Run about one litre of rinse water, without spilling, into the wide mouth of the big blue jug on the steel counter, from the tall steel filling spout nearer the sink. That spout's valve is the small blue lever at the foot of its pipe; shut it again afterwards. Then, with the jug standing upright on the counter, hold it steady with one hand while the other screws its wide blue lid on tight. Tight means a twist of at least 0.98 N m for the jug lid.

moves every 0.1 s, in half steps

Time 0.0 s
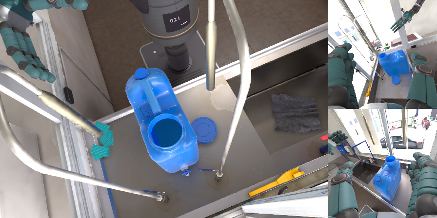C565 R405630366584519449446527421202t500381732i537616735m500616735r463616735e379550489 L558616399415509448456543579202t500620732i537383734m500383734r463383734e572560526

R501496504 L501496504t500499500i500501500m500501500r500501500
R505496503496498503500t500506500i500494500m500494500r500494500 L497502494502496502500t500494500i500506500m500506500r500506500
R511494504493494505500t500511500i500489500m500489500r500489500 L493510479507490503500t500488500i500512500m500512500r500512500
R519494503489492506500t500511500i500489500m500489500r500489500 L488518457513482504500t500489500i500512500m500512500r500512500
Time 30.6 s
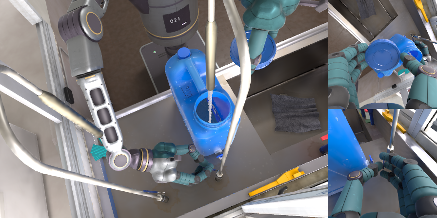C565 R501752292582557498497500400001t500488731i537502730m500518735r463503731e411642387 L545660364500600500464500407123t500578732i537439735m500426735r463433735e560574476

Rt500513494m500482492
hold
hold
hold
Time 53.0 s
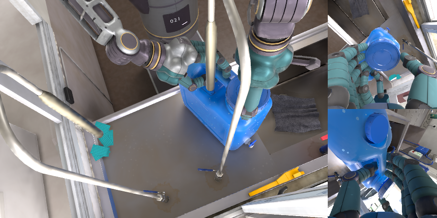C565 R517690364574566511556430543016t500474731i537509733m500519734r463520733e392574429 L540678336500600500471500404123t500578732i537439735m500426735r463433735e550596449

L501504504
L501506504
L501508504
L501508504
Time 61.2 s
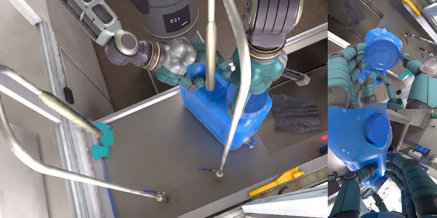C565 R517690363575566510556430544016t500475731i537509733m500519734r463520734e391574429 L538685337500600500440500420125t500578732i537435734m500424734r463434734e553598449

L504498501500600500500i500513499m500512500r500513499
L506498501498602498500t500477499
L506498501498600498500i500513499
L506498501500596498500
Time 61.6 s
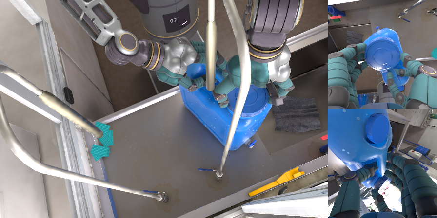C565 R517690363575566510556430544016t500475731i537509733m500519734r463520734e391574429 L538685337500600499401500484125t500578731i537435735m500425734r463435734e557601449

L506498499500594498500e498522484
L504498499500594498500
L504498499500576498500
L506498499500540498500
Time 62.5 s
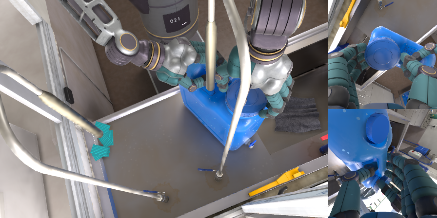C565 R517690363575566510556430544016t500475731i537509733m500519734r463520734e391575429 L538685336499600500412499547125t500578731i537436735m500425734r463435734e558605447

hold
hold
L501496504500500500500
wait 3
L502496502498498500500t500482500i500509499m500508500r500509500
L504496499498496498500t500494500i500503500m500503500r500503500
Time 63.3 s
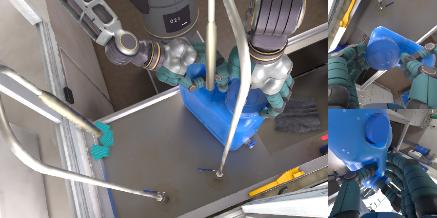C565 R517690363575566510556430544016t500475731i537509733m500519734r463520734e391574429 L539685336499600500411499546125t500579731i537436735m500425735r463435734e558605447

L504496499498494498500t500501500i500499500m500499500r500499500
Lt500501500i500498500m500498500
Lt500501500i500498500m500498500r500498500
L502496502498496500500t500501500i500497500m500497500r500497500
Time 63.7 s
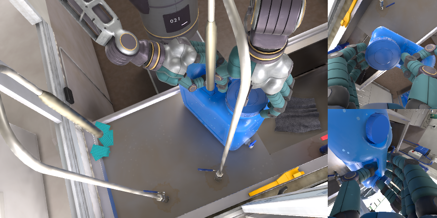C565 R517690363575566510556430544016t500475731i537509733m500519734r463520734e391574429 L539685336500600500410500544130t500582731i537434735m500424735r463434734e558605447

L502498502498484500500t500504500i500492500m500494500r500492500
L500498502500468500500t500509500i500482500m500490500r500483500
L499496504500440500500t500510501m500493500
L499496504500416500500t500504501m500497500
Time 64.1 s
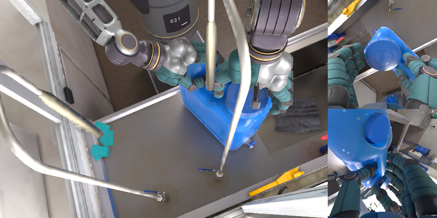C565 R517690363575566510556430544016t500475731i537509733m500519734r463520734e391574429 L539685336500600500402500521146t500589732i537419735m500415735r463419735e557604447

L501496506500406500500t500498501m500501500
L501496506498404502500t500495500
L501494504498404502500
L501496504498404502500
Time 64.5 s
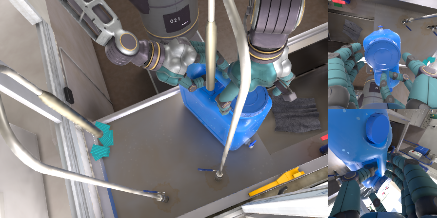C565 R517690363575566510556430544016t500475731i537509733m500519733r463520734e391574429 L539685336500600499418499442143t500587732i537416735m500415735r463416734e555601448

L499496504500404502500e479492495
L499496506500402500500
L499494504500418500500
L501496504500456500500
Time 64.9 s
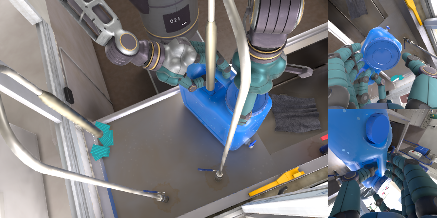C565 R517690363575566510556430544016t500475731i537509733m500519733r463520734e391574429 L539685337500600500471500404143t500586732i537416735m500416735r463416734e552597449

hold
hold
Lt500499500i500501500m500501500r500502500
Lt500496500i500505500m500505500r500505500
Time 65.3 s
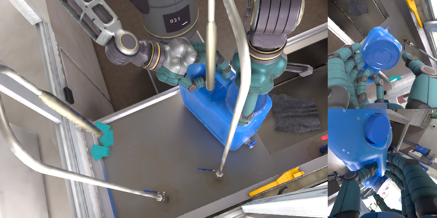C565 R517690363575566510556430544016t500475731i537509733m500519733r463520734e391574429 L539685337500600500471500404142t500586732i537416735m500416735r463417734e552597449

Lr500505500
Lt500496500i500505500m500505500r500505500
L501496504500502500500i500505500m500505500r500505500
Lt500498500i500505500m500505500r500505500
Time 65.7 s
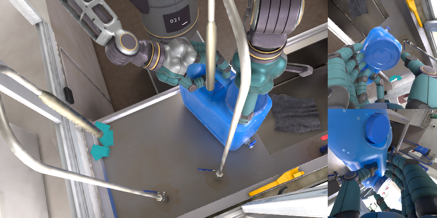C565 R517690363575566510556430544016t500475731i537509733m500519733r463520734e391574429 L539685337500600500470500404132t500582732i537423735m500423735r463424734e552597449

Lt500497500i500505500m500505500r500505500
Lt500496500i500505500m500505500r500505500
L503498504498502500500t500496500i500505500m500499500r500505500
Lt500496500i500505500m500499500r500505500
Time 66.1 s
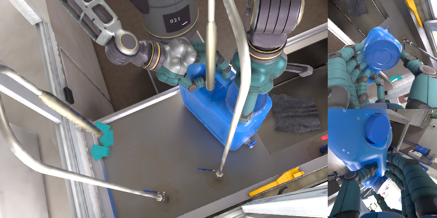C565 R517690363575566510556430544016t500475731i537509733m500519733r463520734e391574429 L539685337500600499470499405127t500580732i537428735m500424735r463429734e552597449

Lt500501500i500505500r500505500
Lt500501500i500505500r500505500
L501496504500502500500i500505500r500505500
L501496504500504500500i500505500r500501500
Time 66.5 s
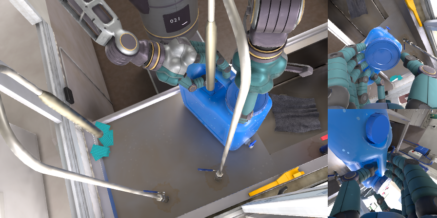C565 R517690363575566510556430544016t500475731i537509733m500519733r463520734e391574429 L539685337500600499469499405129t500580732i537433735m500423735r463433734e552597450

L501496504500514500500t500494500i500502500m500502500r500502500
L500498502500530500500t500485500i500505500m500507500r500505500
L502498502500558498500t500477499i500509499m500511500r500510499
L503498504500582498500t500477499i500511499m500511500r500511499
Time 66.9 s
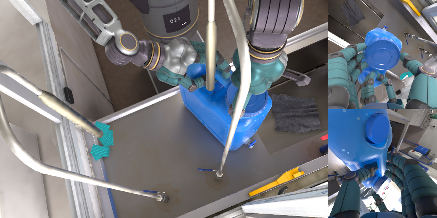C565 R517690363575566510556430544016t500475731i537509733m500519733r463520734e391574429 L539685336500600499440499420124t500577732i537434735m500424734r463434734e553598449

L505498503500592498500t500477499i500513499m500513500r500513499
L505498503500590500500
L505498503500568500500t500477499i500512499
L505496503500542498500m500512500
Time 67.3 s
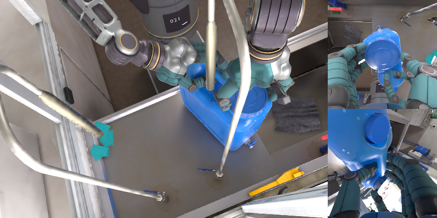C565 R517690363575566510556430544016t500475731i537509733m500519733r463520734e391574429 L539685336499600499406499465124t500577732i537435735m500425735r463435734e556601449

R499498504 L505496503500530498500
L505496503500530498500
L505496503500532498500
L504496501500532498500
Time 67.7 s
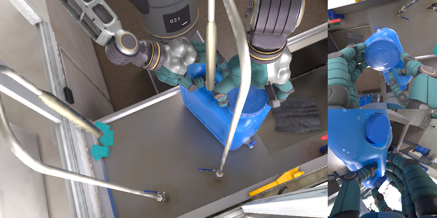C565 R517690364575566510556430544016t500475731i537509733m500519734r463520734e391574429 L538685336499600499401499484124t500577732i537435735m500425735r463435734e557602448

L505496503500524498500
R499498504 L507496503
hold
hold
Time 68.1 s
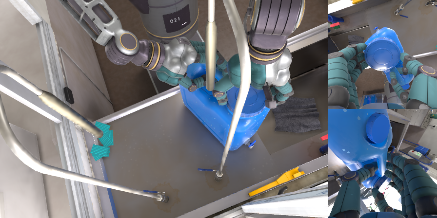C565 R517690364575566510556430544016t500475731i537509733m500519734r463520734e391574429 L538685336499600500401499489124t500577732i537435735m500425735r463435734e557603448

R498490502500500500500 L501496504500500500500
hold
hold
hold
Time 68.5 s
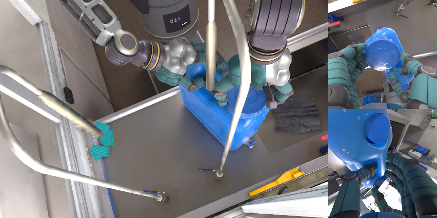C565 R517690363575565510555430545016t500474731i537509733m500519733r463519734e391574429 L538685336499600500401499488124t500577732i537435735m500425735r463435734e557603448

R499490504500500500500 L501496504500500500500
hold
hold
hold
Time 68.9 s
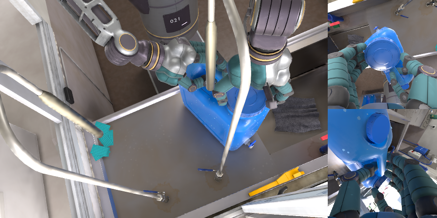C565 R517690363575565510555430545017t500474731i537509733m500519733r463519734e390574429 L538685336499600500401499488124t500577732i537435735m500425735r463435734e557603448

Ri500499500
R499490504500500500500
hold
hold
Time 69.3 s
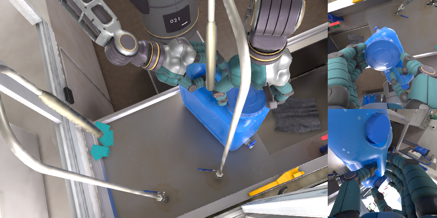C565 R517690363575565510555430545017t500474731i537509733m500519733r463519733e390574429 L538685336499600500401499488124t500577732i537435735m500425735r463435734e557603448

hold
R501500504502502502500t500511496m500492497r500494498 L505496503500504498500t500486500i500507500m500507500r500507500
R503504506503502504500t500502500i500499500m500499500r500499500 L507496503498508498500t500498500i500501500m500501500r500501500
R501504506503502504500t500499500i500501500m500501500r500501500 Lt500501500i500499500m500499500r500499500
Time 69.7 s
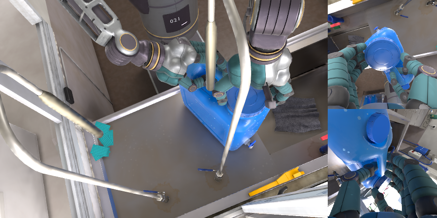C565 R517690363575565510555430544018t500474732i537509733m500520734r463520734e391574429 L538685336499600500401499489125t500578732i537434735m500425735r463434735e557603448

Rt500498500i500502500m500501500r500501500 Lt500501500i500499500m500498500r500498500
R501502504t500498500i500503500m500502500r500501500 L505496503t500501500i500498500m500498500r500497500
Rt500497500i500504500r500502500 L503492506500500500500t500501500i500497500m500497500r500497500
Rt500493500i500511500m500508500r500508500 L507474507500498500500t500506500i500489500m500493500r500490500
